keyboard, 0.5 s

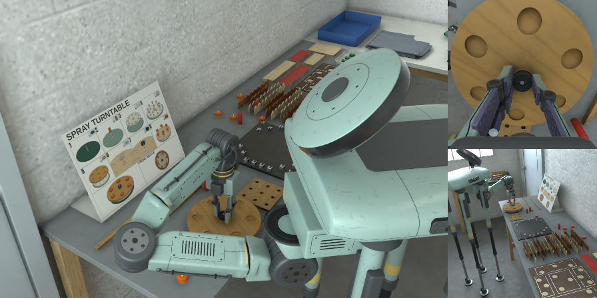R -9 925 1027, 0 100 0, -90 0 44, 27. Base. Camera 992, 0 56 83, 100 1 0

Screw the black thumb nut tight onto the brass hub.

> z10
